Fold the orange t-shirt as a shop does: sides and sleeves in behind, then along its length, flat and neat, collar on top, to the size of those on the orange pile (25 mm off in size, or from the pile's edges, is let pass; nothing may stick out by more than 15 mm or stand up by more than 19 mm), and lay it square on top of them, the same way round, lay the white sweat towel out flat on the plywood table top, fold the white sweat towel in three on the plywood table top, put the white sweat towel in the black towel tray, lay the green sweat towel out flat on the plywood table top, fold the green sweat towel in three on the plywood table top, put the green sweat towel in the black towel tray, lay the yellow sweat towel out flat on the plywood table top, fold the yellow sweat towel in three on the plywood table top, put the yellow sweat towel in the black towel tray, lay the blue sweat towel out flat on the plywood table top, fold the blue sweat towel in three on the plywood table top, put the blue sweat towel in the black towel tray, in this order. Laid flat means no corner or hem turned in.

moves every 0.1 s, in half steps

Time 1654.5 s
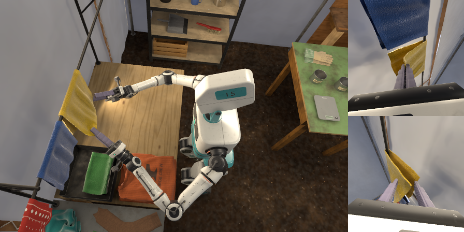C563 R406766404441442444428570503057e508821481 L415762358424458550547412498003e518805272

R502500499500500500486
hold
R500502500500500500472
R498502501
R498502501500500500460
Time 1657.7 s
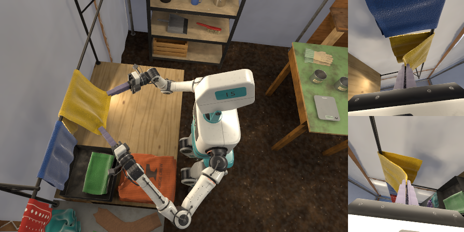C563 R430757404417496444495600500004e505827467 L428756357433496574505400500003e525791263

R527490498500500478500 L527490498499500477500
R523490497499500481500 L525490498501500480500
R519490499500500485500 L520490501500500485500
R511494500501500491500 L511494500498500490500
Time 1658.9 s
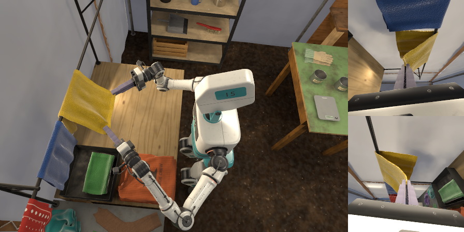C563 R435754404417510445512599500004e499817466 L434754357432509573488401501003e526784262

R519480503501504482500 L516482502497492482500
R520478503501506480500 L518478501497490477500e498458505
R520476503499506477500e478432494 L520474503497488475500e496452510
R523472504498504475500e483422505 L523474504497488475500e493452514
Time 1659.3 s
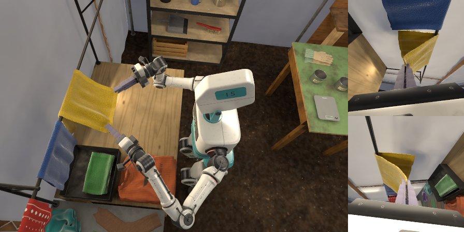C563 R439749404418523448527596499004e494805464 L437749357429521567473404501003e526775263

R525470507500504474500e487416512 L526472507495488476500
R527470508501504476500e494416517 L526470507495488476500
R527472508502506478500e499420518 L526472507495490476500
R525474509503506480500e505426517 L526474507494492479500e493470516
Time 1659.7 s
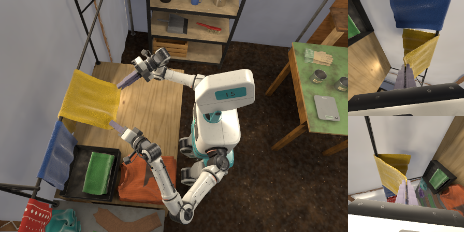C563 R445743406421538451544590498004e492787468 L443743359429536560456410501003e523765268

R525476507501504482500e509434518 L524476505495492483500e493458525
R520480507500502485500e510446515 L519480505496494484500
R510488504e506472510 L512486504
Re503494507 L503496501499498498500
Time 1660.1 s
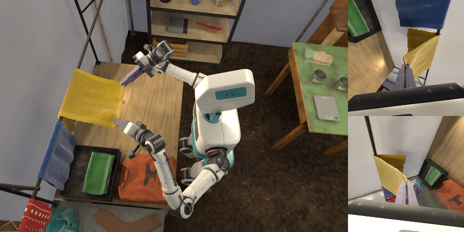C563 R449738408425546453553585498004e494775471 L447738360430545556447415502003e522758272

R499500498
hold
R502500499500500500500
R500500500 B494500498
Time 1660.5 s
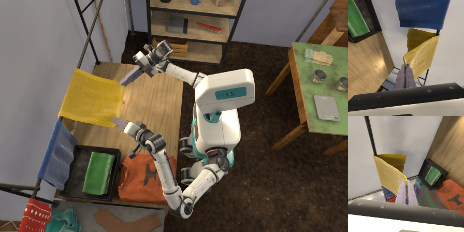C563 R449738407425546453553585498004e494775471 L447738360430544556448415501003e522757272

B481500492
B466500486
L510494503500500500500 B453501482
L507496501 B447501480
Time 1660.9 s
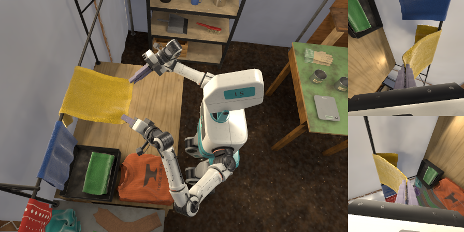C563 R463739413423546455553585496004e510775475 L459739365432544558447415503003e531757275

B449501480
B458501482
B471501488
B487500495
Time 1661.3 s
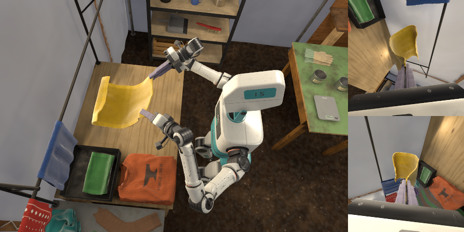C563 R484738419421546460552585493004e534775478 L478738372435544562448415506003e544757278

hold
L494504500
hold
hold
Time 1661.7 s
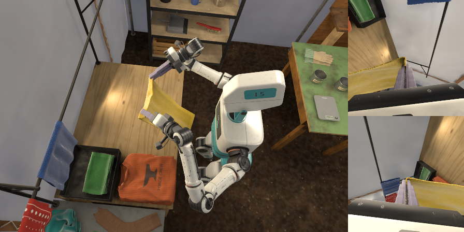C563 R483739419421546460553585493004e534775478 L477739372435545562447415506003e544757278

hold
hold
hold
hold
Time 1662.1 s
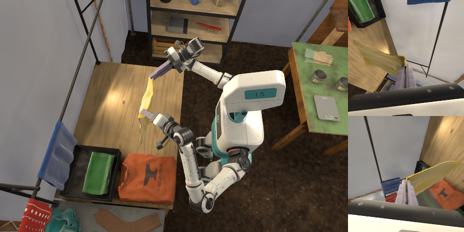C563 R484739419421546460553585493004e534775478 L478739372435544562447415506003e544757278

hold
hold
hold
hold
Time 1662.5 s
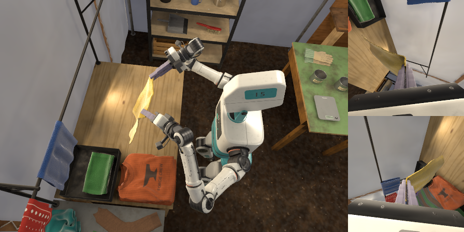C563 R484739419421546460553585493004e534775478 L478739372435544562448415506003e545757278

hold
hold
hold
hold
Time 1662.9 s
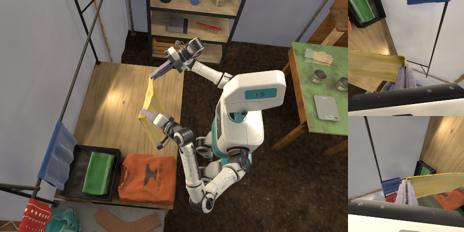C563 R484739419421546460553585493004e534775478 L478739372435544562448415506003e545757278

hold
hold
hold
hold
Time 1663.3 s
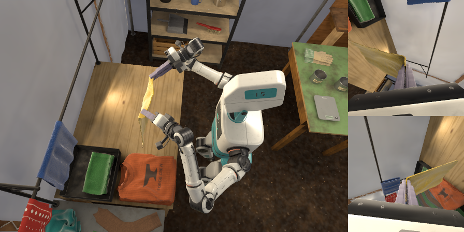C563 R484739419421546460553585493004e534775478 L478739372435544562448415506003e545757278

hold
hold
hold
hold
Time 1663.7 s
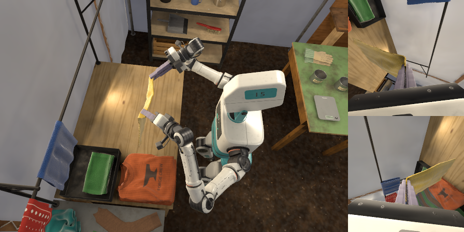C563 R484739419421546460553585493004e534775478 L478739372435544562448415506003e545757278

hold
hold
hold
hold
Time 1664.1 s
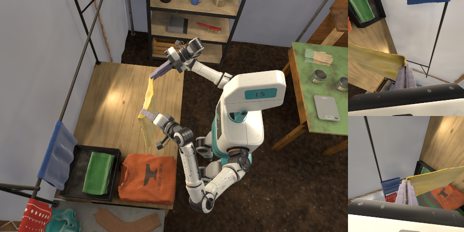C563 R484739419421546460553585493004e534775478 L478739372435544562448415506003e545757278

hold
hold
hold
hold
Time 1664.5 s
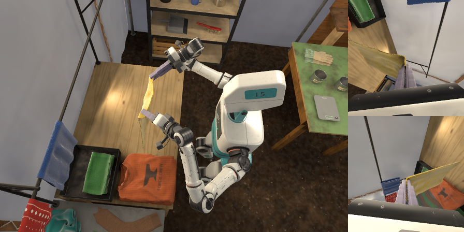C563 R484739419421546460553585493004e534775478 L478739372435544562448415506003e545757278

hold
hold
hold
hold
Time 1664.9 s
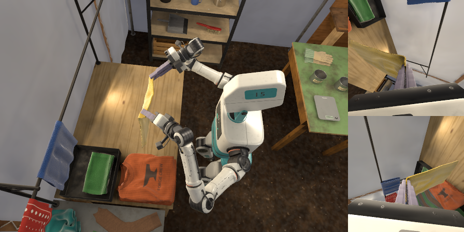C563 R484739419421546460553585493004e534775478 L478739372435544562448415506003e545757278

hold
hold
hold
hold
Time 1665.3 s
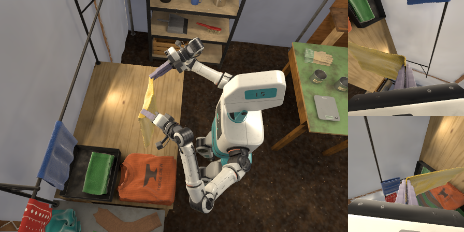C563 R484739419421546460553585493004e534775478 L478739372435544562448415506003e545757278

hold
hold
hold
hold
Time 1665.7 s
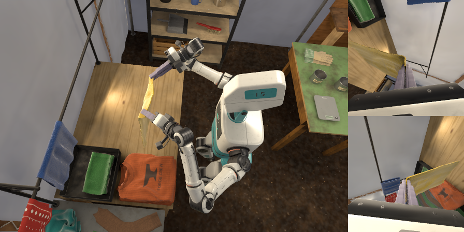C563 R484739419421546460553585493004e534775478 L478739372435544562448415506003e545757278

hold
hold
hold
hold
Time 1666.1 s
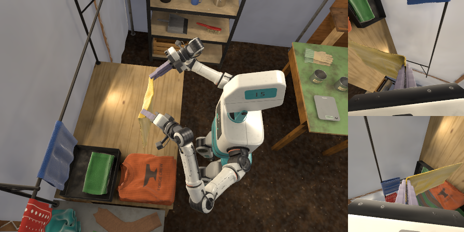C563 R484739419421546460553585493004e534775478 L478739372435544562448415506003e545757278

hold
hold
hold
hold
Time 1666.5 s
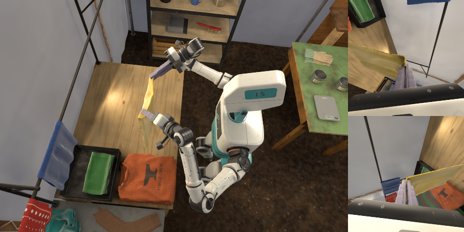C563 R484739419421546460553585493004e534775478 L478739372435544562448415506003e545757278

hold
hold
hold
hold
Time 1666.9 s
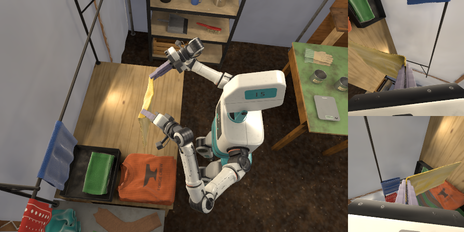C563 R484739419421546460553585493004e534775478 L478739372435544562448415506003e545757278

hold
hold
hold
hold
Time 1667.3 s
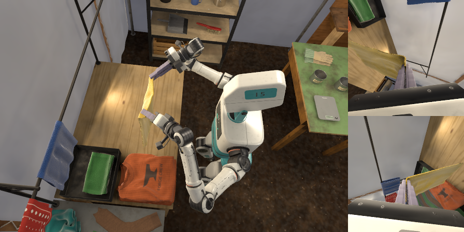C563 R484739419421546460553585493004e534775478 L478739372435544562448415506003e545757278

hold
hold
hold
hold
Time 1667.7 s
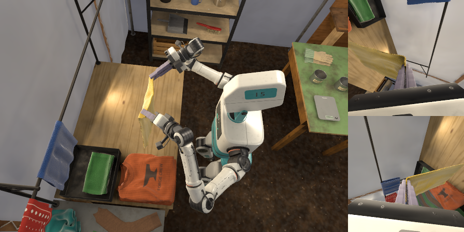C563 R484739419421546460553585493004e534775478 L478739372435544562448415506003e545757278

hold
hold
hold
hold
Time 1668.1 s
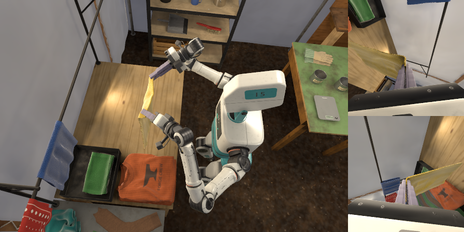C563 R484739419421546460553585493004e534775478 L478739372435544562448415506003e545757278

hold
hold
hold
hold
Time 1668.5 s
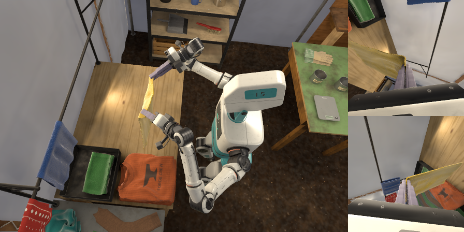C563 R484739419421546460553585493004e534775478 L478739372435544562448415506003e545757278

hold
hold
R491504504 L491502504
R480506508501500502500e507508519 L481506507500498500500
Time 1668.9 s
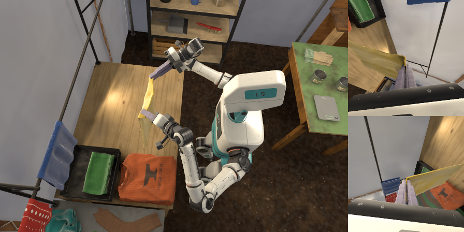C563 R483739419421546460553585493004e534776479 L477739372435544562448415506003e544757278

R472510511e514504529 L477510512499496503500
R473510513501498502500e518500534 L475510512
R472508511e517502532 L474510510499498503500
R468510511499498503500 L471512509499496503500
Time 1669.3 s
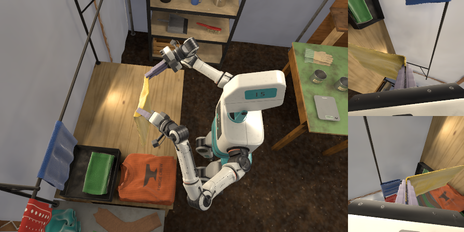C563 R477741422421545459552585494004e538776485 L472741374433544560449414505003e542758281

R464512512500498504500 L468514513499496503500
R463514515 L467512513499496503500
R463512515501500504500 L464512512499496503500
R460514514501498504500 L464514512499496503500
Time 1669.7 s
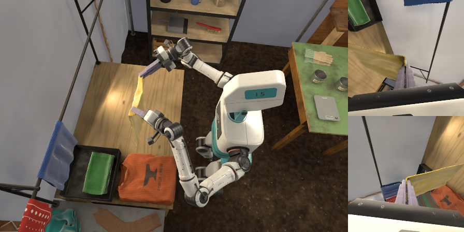C563 R469744425420543459550587495004e538780487 L464743377430543558451413505003e539758284

R458514513 L461516511499496503500
R456516514500498504500 L460516512500494504500
R455516512 L459516510500494504500
R455516512500500504500 L457516511500496504500
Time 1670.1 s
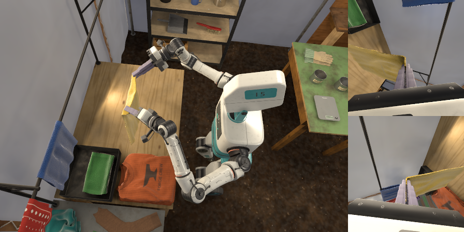C563 R460747428420542457548588496004e538783487 L456747380427541555453412503003e536760288

R454518510501498504500 L456518509499496503500
R454520508501498504500 L455518507499494503500e489502520
R453518506500498504500 L455518507500494504500e490502517
R453518506500500506500 L455518505500494504500
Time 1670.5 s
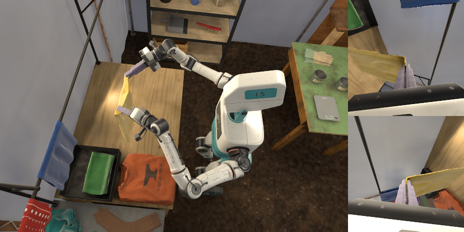C563 R449751429419540456545589497004e537786485 L446751382424540552455411502003e533761292

R452518504500500506500 L454520503500496506500
R453518502500500506500 L453520502499498509500
R453518502501500508500 L455518501499498509500
R454518503502500510500 L455518501499498509500
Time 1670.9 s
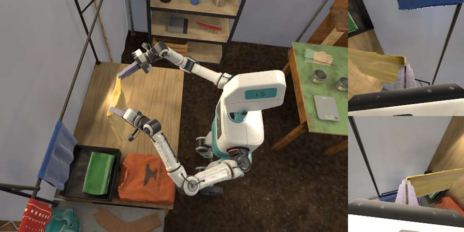C563 R439755430418536456541591498004e536789483 L436755382421536550459409502003e530764296

R457518505500500511500 L456518503500500511500
R458520502499500509500 L456518503502500510500
R457520500501502508500 L457516500501498508500
R458516502501502508500 L460516501499498509500
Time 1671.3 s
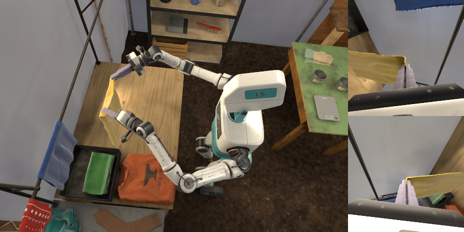C563 R429759430415531457535594499004e535792481 L426759383419531550465406501003e528768299

R460516503499500509500 L462518502499500509500
R464516502499500509500 L462518502501500508500
R466516501500500506500 L464514502501500508500
R467514503500502506500 L468514500501498508500e494508513
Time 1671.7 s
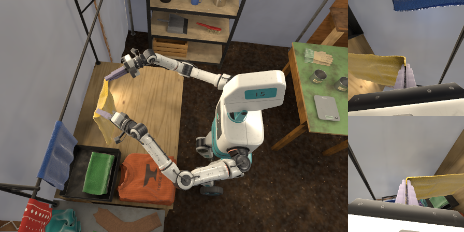C563 R421763431414526457530595499004e534794478 L418763383417527550470405501003e526772303

R470512501500502506500 L470512499500498506500
R472514500500500506500 L470512501500500506500
R473512502500500506500 L472512500500500506500
R477512503 L477512501500498506500
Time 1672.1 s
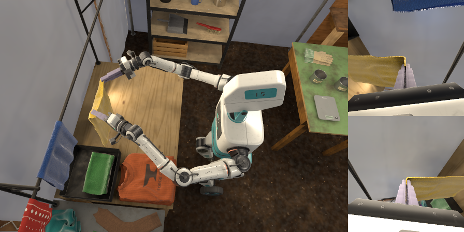C563 R415766431413522457525597499004e533794475 L411766383416523549474403501003e525773306

R487506501499500503500 L487504501
L496500500
hold
hold
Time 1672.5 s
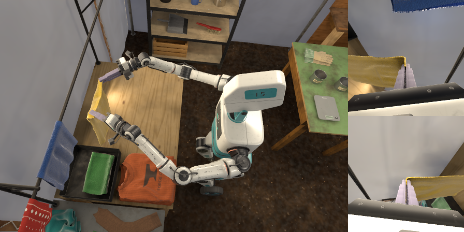C563 R413767431412521457524597498004e532795474 L409767383415522549476403501003e524774307

hold
hold
hold
hold
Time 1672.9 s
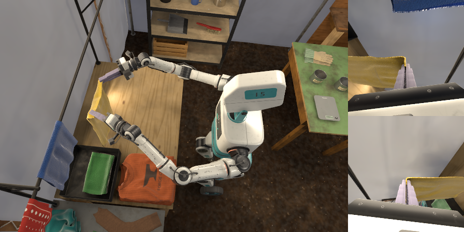C563 R413767431412521457524597499004e532795474 L409767383415522549475403501003e524774307

hold
hold
hold
hold
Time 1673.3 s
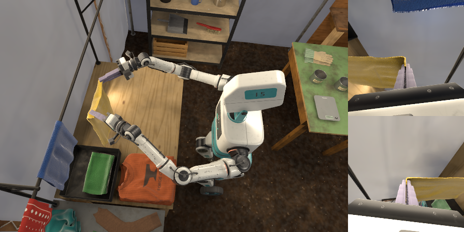C563 R413767431412521457524597499004e532795475 L409767383415522549475403501003e524774307

hold
hold
hold
hold
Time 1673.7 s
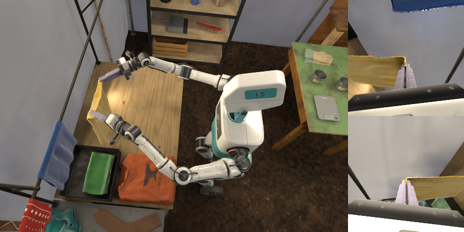C563 R413767431412521457524597499004e532795475 L409767383415522549475403501003e524774307

hold
hold
hold
hold
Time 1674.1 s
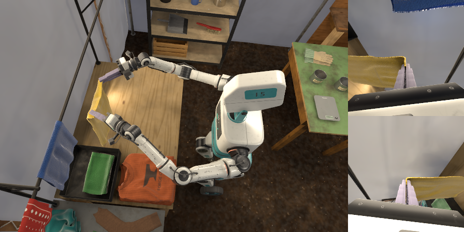C563 R413767431412521457524597499004e532795475 L409767383415522549475403501003e524774307

hold
hold
hold
hold
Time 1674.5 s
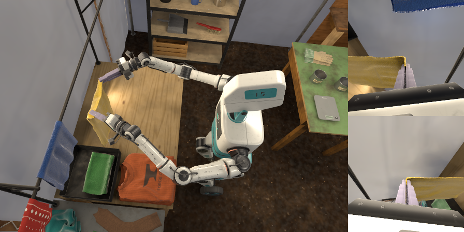C563 R413767431412521457524597499004e532795475 L409767383415522549475403501003e524774307

hold
hold
hold
hold
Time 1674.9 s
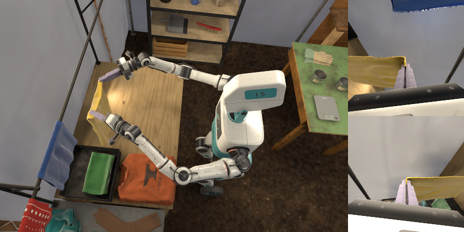C563 R413767431412521457524597499004e532795475 L409767383415522549475403501003e524774307

hold
hold
hold
hold
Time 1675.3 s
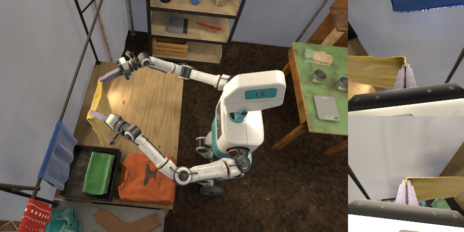C563 R413767431412521457524597499004e532795475 L409767383415522549475403501003e524774307

hold
hold
hold
R508508499502500499500 L509508501
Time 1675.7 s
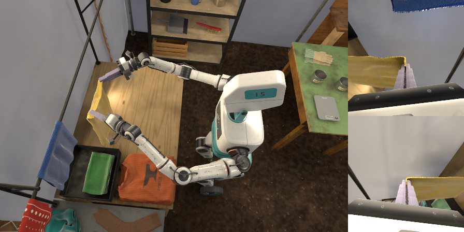C563 R413767431412521457524597499004e532795475 L409767383415522549475403501003e524774307

R518516497501500497500 L517516500499500498500
R523522499500502496500 L523522497499500496500
R523522499500502496500 L523522499500500496500
R523524499500500496500 L523524499500500496500
